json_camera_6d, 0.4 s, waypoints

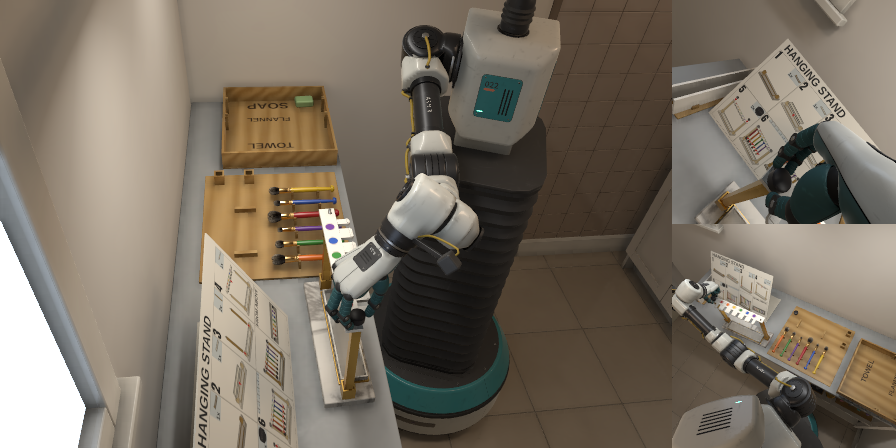R 36 150 958, -5 73 68, -88 29 -38, 27, tips 15 26 125, 24 67 126, 6 68 126, -9 40 59, -22 40 53. Base. Camera 1016, 6 -73 -68
{"arm": {"position": [0.036, 0.150, 0.958], "rotation": [0.471, 0.621, -0.626, -0.881, 0.290, -0.375], "gripper": 0.027, "thumb": [0.015, 0.026, 0.125], "index": [0.024, 0.067, 0.126], "middle": [0.006, 0.068, 0.126], "ring": [-0.009, 0.040, 0.059], "little": [-0.022, 0.040, 0.053]}, "base": [0.000, 0.000, 0.000]}

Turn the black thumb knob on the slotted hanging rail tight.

{"arm": {"position": [0.036, 0.150, 0.958], "rotation": [0.982, 0.160, -0.099, -0.181, 0.667, -0.723], "gripper": 0.027, "thumb": [0.015, 0.026, 0.124], "index": [0.024, 0.068, 0.126], "middle": [0.006, 0.068, 0.126], "ring": [-0.009, 0.040, 0.062], "little": [-0.022, 0.040, 0.056]}, "base": [0.000, 0.000, 0.000]}
